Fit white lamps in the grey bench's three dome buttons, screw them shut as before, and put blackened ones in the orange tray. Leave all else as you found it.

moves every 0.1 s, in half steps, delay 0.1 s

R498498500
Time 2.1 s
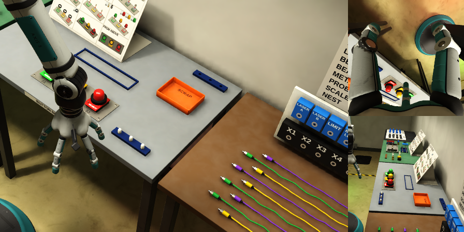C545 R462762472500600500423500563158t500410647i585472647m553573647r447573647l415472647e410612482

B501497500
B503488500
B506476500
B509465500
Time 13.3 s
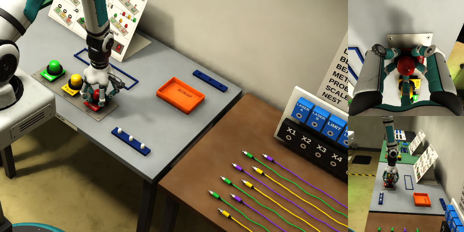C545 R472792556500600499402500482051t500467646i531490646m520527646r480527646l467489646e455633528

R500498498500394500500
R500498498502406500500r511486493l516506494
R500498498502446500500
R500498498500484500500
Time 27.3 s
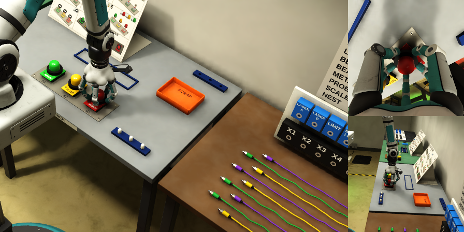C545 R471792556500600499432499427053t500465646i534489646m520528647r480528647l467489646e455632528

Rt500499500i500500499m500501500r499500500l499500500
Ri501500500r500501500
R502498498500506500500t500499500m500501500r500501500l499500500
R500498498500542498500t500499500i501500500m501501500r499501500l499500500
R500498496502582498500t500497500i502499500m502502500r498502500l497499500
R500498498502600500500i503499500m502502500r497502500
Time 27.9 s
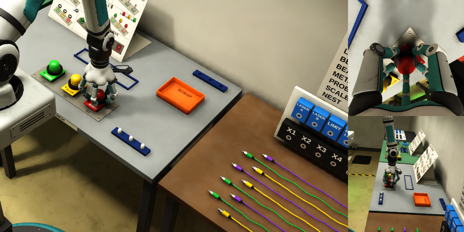C545 R471792556500600499418500443056t500463646i535488646m521529647r479530647l465488646e455632528

R502498498500604500500t500498500i502499500m502502500
R500498498500604500500i501500500m502502500r498502500
R500498498500604500500t500499500i501500500
R500498496500606500500r500501499
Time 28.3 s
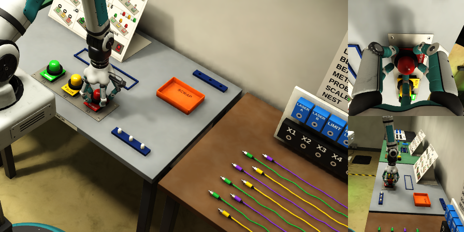C545 R471792556500600500402500518062t500461646i537488646m523532647r476532647l463488646e455632528

R500498496500606500500
R500498498500604500500
R500498498500604500500
R500498498502604500500
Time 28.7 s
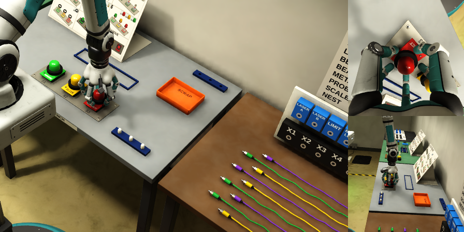C545 R471792556500600500436500577064t500460646i538488646m524532647r477532646l463488646e455632528

R500498498502604500500
R500498498500606500500l499500500
R500498498500606500500
R500500496500604500500
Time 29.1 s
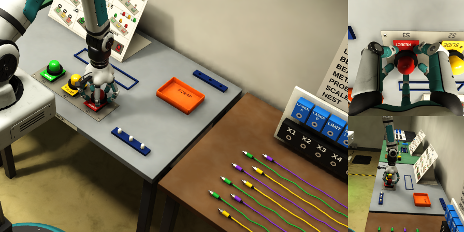C545 R471792556500600500519500598064t500460646i538488646m524532647r477532646l462488647e455632528

R500498496500604500500
R500498498500604500500
R500498498502604500500
R500498498502604500500
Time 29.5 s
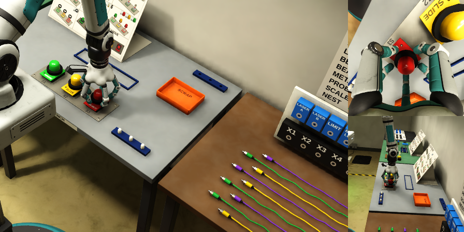C545 R471792556500600500583500556064t500460646i538488646m524532647r477532646l462488647e455632528

R502498496500604500500
R502498496500604500500
R500498498500606500500
R500498498502602500500
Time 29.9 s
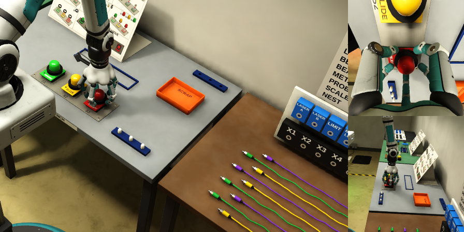C545 R472792556500600500598500480064t500460646i538488646m524532647r477532646l462488647e455632528

R500500498502568500500
R500498496500528500500
R500498498
hold
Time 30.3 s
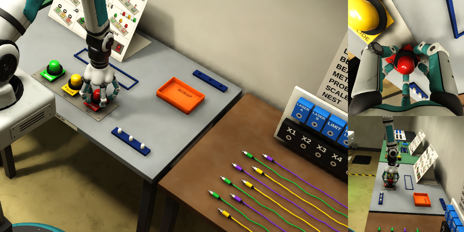C545 R472792556500600500582500443064t500460646i538488646m524532647r477532646l462488647e455632528

hold
hold
Rt500503500i498501500m498497499r501498500l503501500
Rt500505500i496501500m496495499r502497500l505502500
Rr502497500
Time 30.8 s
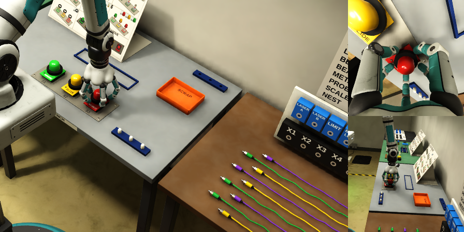C545 R471792556500600500582500443059t500463646i536488646m522530646r477531646l464488647e455632528

R500498496500492500500t500505500i496501500m497496500r503497500l505501500
R500498496500454500500t500502500i496502500m501500500r503497500l505501500
R500498498500416500500t500499500i496502500r502497500l500500499
R500498498500398500500t500502499i499500500m499498499r500499500l502501499
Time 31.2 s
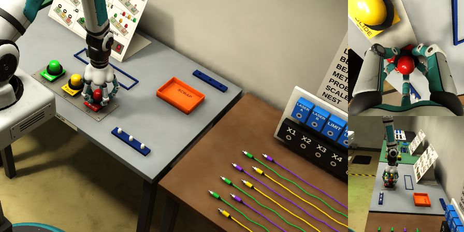C545 R471792556500600500596499472055t500464647i533489647m522530647r480528647l467489647e455632528

R500498498500396500500t500506498i495501498m495494498r503496498l506502498
R500498496500396500500i494501498m495494498r504495498l508503498
R500498496500396502500
R500498498500394502500
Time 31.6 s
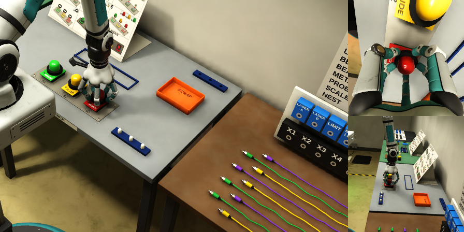C545 R471792556500600500588500548053t500466646i533490646m521528646r479528646l467489647e455632528

R500498498500394500500
R500498498500396500500r504496498
R500498498500396500500
R500498498500394500500
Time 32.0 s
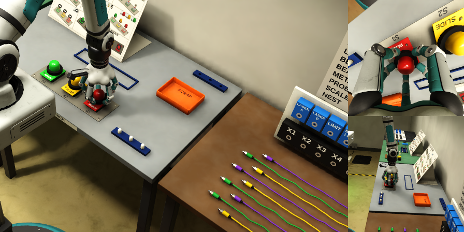C545 R471792556500600500527500596053t500466646i532490646m521528646r480528646l467489647e455632528

R500498498500394500500
R500498498500396500500
R500498498500396500500
R500498498500396500500
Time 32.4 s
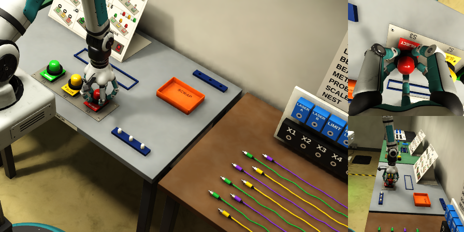C545 R471792556500600500451500587053t500466647i532490646m521528646r480528646l467489647e455632528

R500498498500394500500
R500498498500394500500
R500498498500396500500
R500498498500396500500i494500498
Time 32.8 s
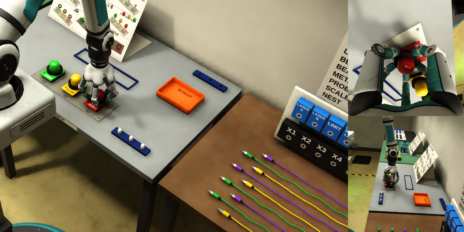C545 R471791556500600500404500526053t500465647i532490646m521528646r480528646l467489647e455632528

R500496498500394500500
R500496498500394500500
R500494496500396500500
R500494496500400500500
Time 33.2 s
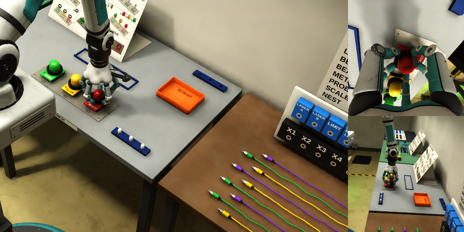C545 R471791556500600499413500450053t500466647i532489646m521528646r480528646l467489647e455632528

R500496498500436502500
R500498498500476502500
hold
hold
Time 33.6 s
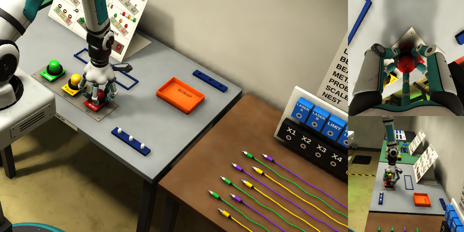C545 R471791556500600499432499427053t500466647i532489646m521528646r480528646l467489647e455632528

Rt500504499i496501499m496497499r503497499l506501499
Rt500501500i498500500m498499500r501499500l502500500
Rt500499500i501500500m501500500r500501500l500500499
R500498498502498500500l499500500
Rt500499500m500501500r500501500
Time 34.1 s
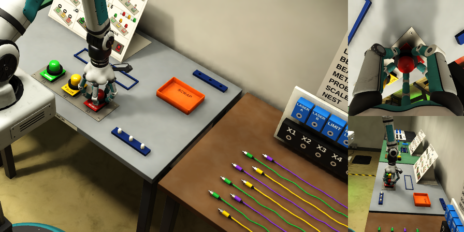C545 R471791556500600499432499427055t500464647i533489647m522529647r479529647l466489647e455631528

R502496496t500499500i501499500m500501500r499501500l499500500
R502488496t500497500i503499500m501503500r498502500l498499500
R500482498t500497500m502503500r498503500l497499500
Ri503499500r499502500l497499500
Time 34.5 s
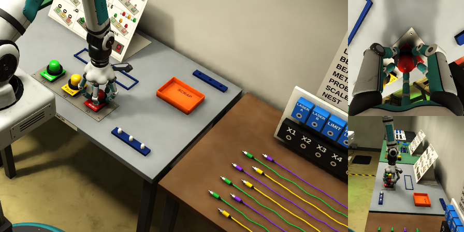C545 R472789556500600500432500427059t500462647i535488647m523530647r478531646l465489647e455630527

R498496496t500499500r499501500
R500498496
Ri501500500
Rt500502500i498501500m498498500r501498500l503501500
Rt500506500i495502500m496496500r503496500l506502500
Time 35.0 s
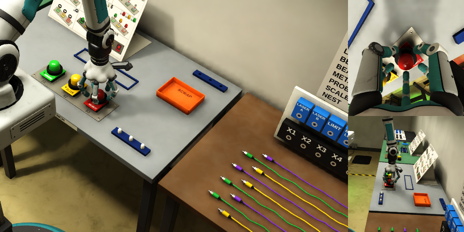C545 R471788556500600500432500426063t500461647i538487647m524532647r477532647l462488647e455629526

R500498498500498500500
Rt500506500i495502500m497496500r503496500l506502500
Rt500506500i495502500m497495500r503496500l506502500
Rt500506500i495502500m497495500r503496500l506502500
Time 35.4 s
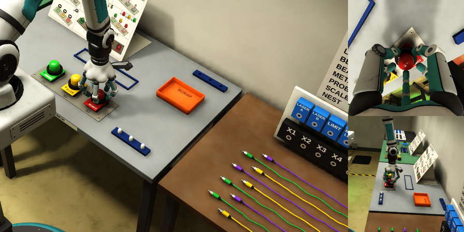C545 R471788556500600500433500426052t500467647i533489647m520528647r480528647l468490647e455629526

R500498496500498500500t500506500i495502500m497495500r503496500l506502500
Rt500506500i495502500m497495500r503496500l506502500
R500498498t500506500i495502500m496495500r503496500l506502500
Rt500503500i495501500m496495500r503496500l506502499
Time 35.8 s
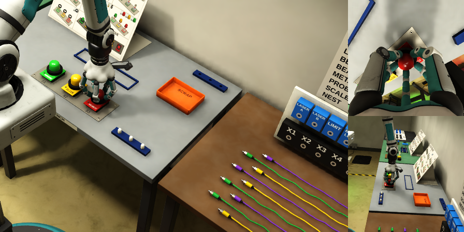C545 R471788556500600500434500425038t500475647i527492647m517522647r483523647l475492647e455629526

Rt500500499i495501500m499499499r503496500l501500499
R500498496500498500500t500503498i498500499m498497498r501499499l504501498
Rt500509496i492503496m494492495r504494496l511503495
Rt500513494i486505492m489486492r508488492l518505491
